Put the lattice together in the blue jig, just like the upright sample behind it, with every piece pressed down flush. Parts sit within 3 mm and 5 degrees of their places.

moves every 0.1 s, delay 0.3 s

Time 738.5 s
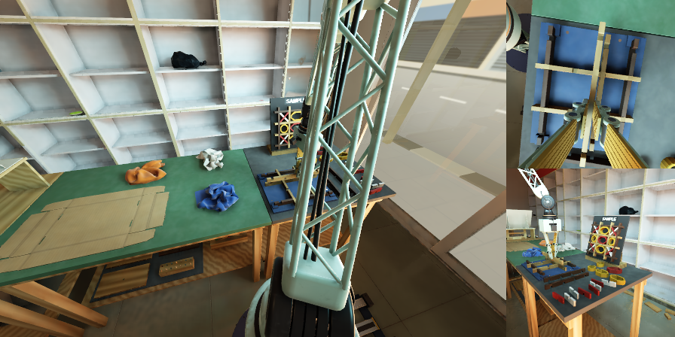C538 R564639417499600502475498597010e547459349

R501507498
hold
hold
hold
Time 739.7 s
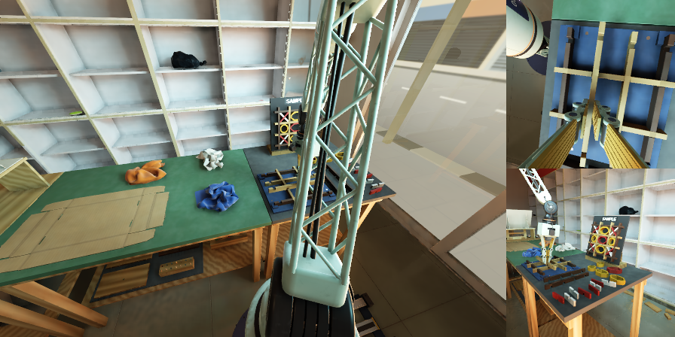C538 R564647412502600493475507597010e547464358

R505504502
R503505501
R501507500
R499509500
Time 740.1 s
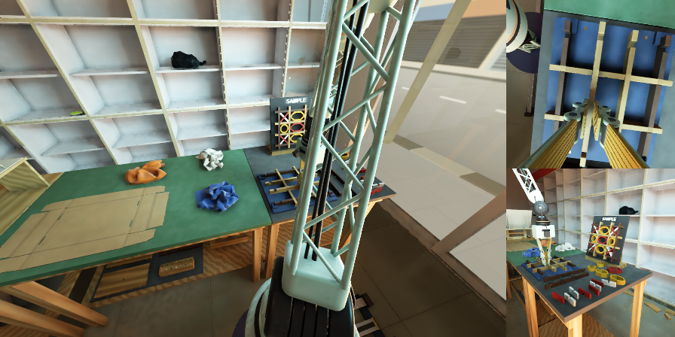C538 R566649412500600500475500597010e549462354

R499508500
hold
hold
R500503500500500500510
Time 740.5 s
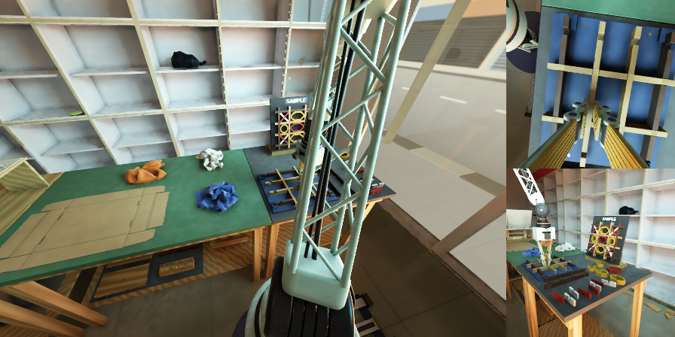C538 R566651412501600500475500597011e550463356

hold
hold
hold
R500496500
R500490500
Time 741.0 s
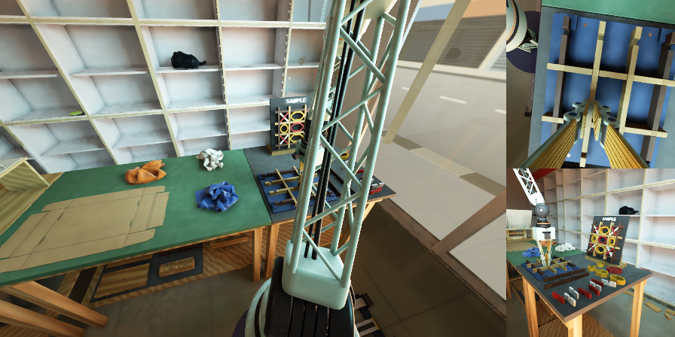C538 R565652412501600500475500597021e550464357

R502481501500502500500
R506475503500506500500
R510477505500511501503
R514487508500516501500
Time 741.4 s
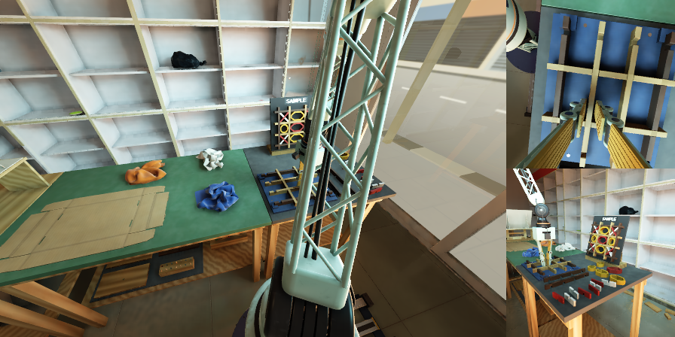C538 R565649412501600500475500597021e549462353

R517496509500519500500
R518500510499520500500
R518500509500520500500
R518500510500520499500
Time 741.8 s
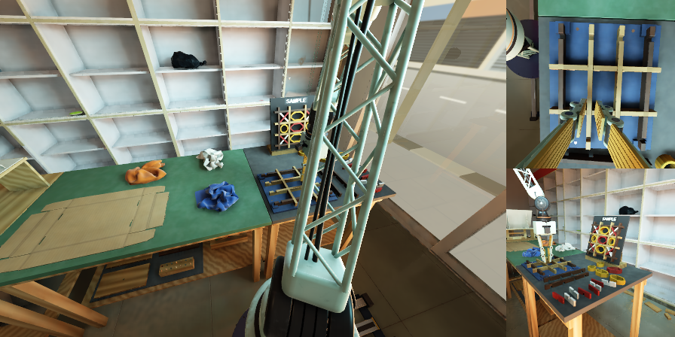C538 R570641414500600501492499600024e551460350

R518500509500520499500
R519500510500520499500
R519501510501520500500
R518500510501519499500
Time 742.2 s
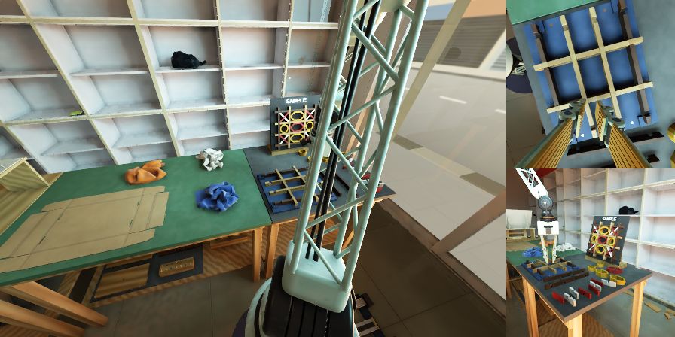C538 R577641418500600500521500598024e555462352

R518500509500519499500
R518500510500520499500
R518501510500520499500
R518500509501520499500
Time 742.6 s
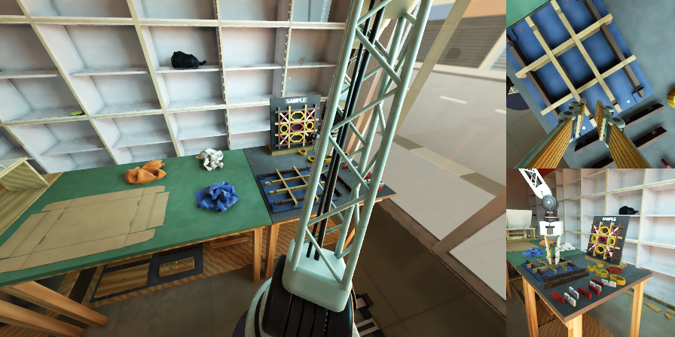C538 R586641423500600500551500586024e559464354

R518500509501520499500
R518500509501520500500
R518500510500519500500
R519500510500519499500
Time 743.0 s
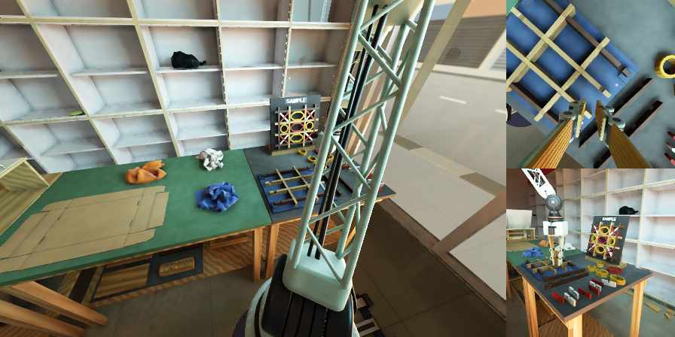C538 R594641426500600500574500567024e563467357

R518501510500519499500
R517501509500520499500
R516503509501518499500
R514507507501515499500
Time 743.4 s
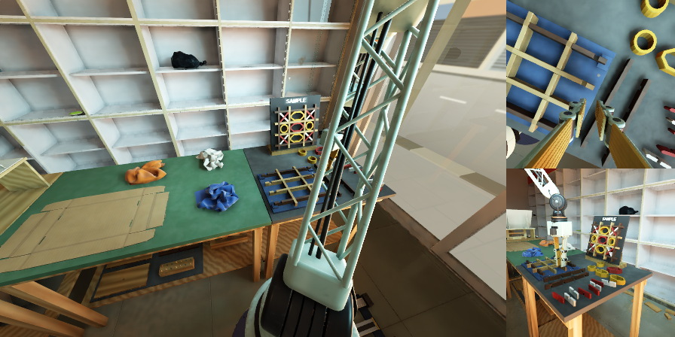C538 R600641430500600500588501547024e568469359

R511510505501511499500
R506512503500506500500
R502509501500502500500
hold
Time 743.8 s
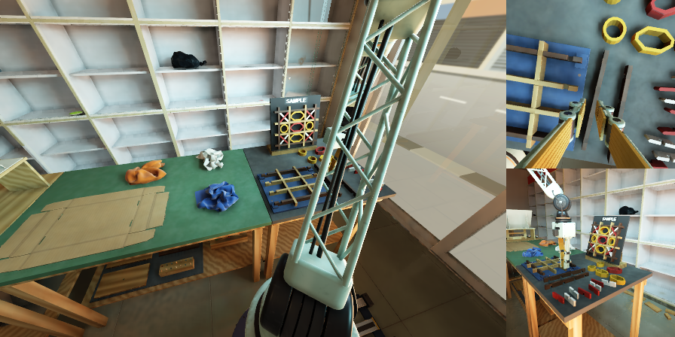C538 R607643433500600500597500524024e571473362

R500501500501500499500
hold
hold
R500504500
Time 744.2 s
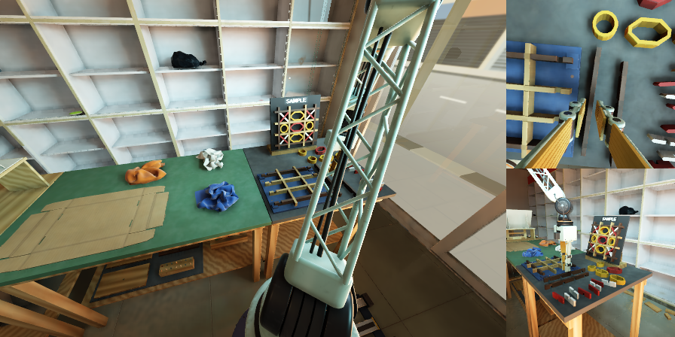C538 R608646434500600500598501521024e572474364

R500508500
R500514500
R500515500
R500513501
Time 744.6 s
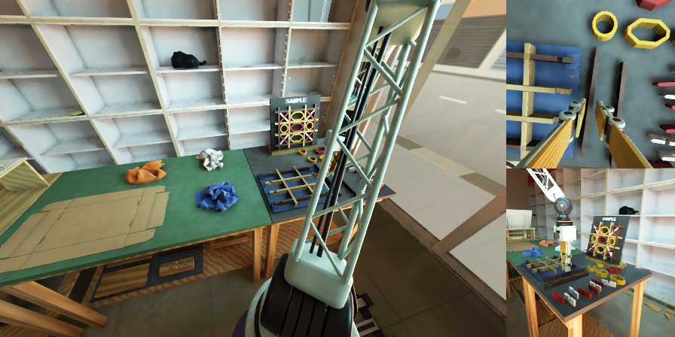C538 R608648434500600500598500520024e573475365

R500509500
hold
hold
hold
